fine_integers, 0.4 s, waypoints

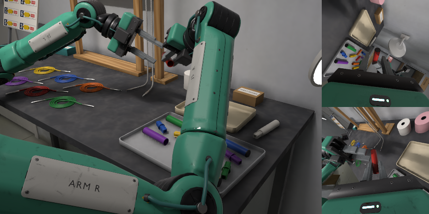R 680 -219 181, 27 77 -58, 63 -59 -49, 18. L 689 -161 187, 35 -82 -46, 36 -33 87, 36. Camera 52 -691 435, 70 56 -45, 62 -78 -1
67996,-21909,18111,-21818,-6540,-6945,1802,68942,-16119,18670,19550,6145,1317,3632

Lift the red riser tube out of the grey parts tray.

67954,-22074,18098,-21851,-6475,-6951,0,70139,-19178,17448,19441,6354,1432,3632
